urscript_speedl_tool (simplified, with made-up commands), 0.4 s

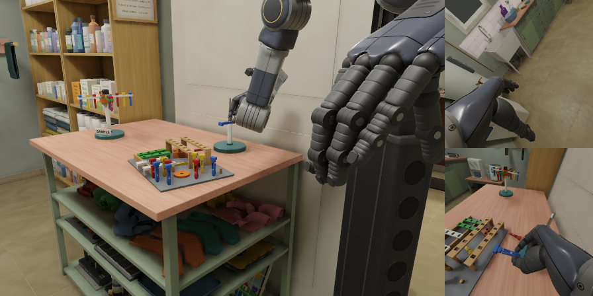R 40 256 1265, -42 87 -28, -56 0 83, 2, tips 15 34 124, 16 58 126, 7 44 68, -10 41 61, -22 40 55. L 136 86 267, 0 100 0, 96 0 27, 96, tips 15 12 123, 21 -106 124, 4 -106 125, -13 -107 122, -28 -104 102. Base. Camera 1215, 0 28 96, 100 0 0

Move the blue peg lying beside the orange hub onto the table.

right: speedl(in_tool([-0.156, -0.077, 0.160, -0.14, 0.00, 0.23]), a=5)
right: rq_move(255)
right: set_thumb([0.000, 0.000, 0.000])
right: set_index([0.000, 0.000, 0.000])
right: set_middle([0.000, 0.000, 0.000])
right: set_ring([0.000, 0.000, 0.000])
right: set_little([0.000, 0.000, 0.000])
left: speedl(in_tool([0.000, 0.000, 0.000, 0.00, 0.00, 0.00]), a=5)
left: rq_move(0)
left: set_thumb([0.000, 0.000, 0.000])
left: set_index([0.000, 0.000, 0.000])
left: set_middle([0.000, 0.000, 0.000])
left: set_ring([0.000, 0.000, 0.000])
left: set_little([0.000, 0.000, 0.000])
set_base([0.000, 0.000, 0.000])
